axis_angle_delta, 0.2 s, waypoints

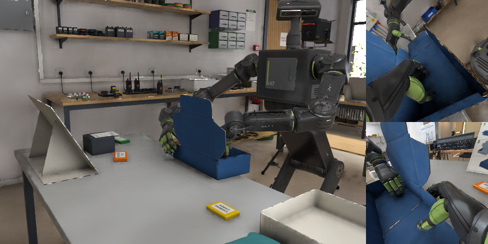R 536 -167 829, -21 71 -67, 91 40 14, 85, tips 11 -5 123, 21 95 126, 4 94 125, -13 95 122, -27 93 108. L 505 46 797, 0 1 -100, 7 100 1, 48, tips 15 -14 125, 21 -77 125, 4 -78 125, -13 -79 122, -28 -82 109. Base. Camera 1286 893 1202, -57 -80 -20, -81 58 1

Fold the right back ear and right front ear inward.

right position: -0.3 -1.1 0.5; rotation: -0.26 0.89 -0.39 7.7; gripper: 8.6; thumb: 0.4 0.1 0.2; index: 0.0 0.3 0.0; middle: 0.0 0.3 0.0; ring: 0.0 0.3 0.0; little: -0.1 0.5 -0.2
left position: 0.0 0.3 -1.2; rotation: 0.97 -0.02 0.25 1.3; gripper: 5.4; thumb: 0.0 -0.1 0.0; index: -0.2 -0.7 0.1; middle: 0.0 -0.5 0.2; ring: 0.0 0.0 0.0; little: -0.1 0.1 0.0
base: 0.0 0.0 0.0
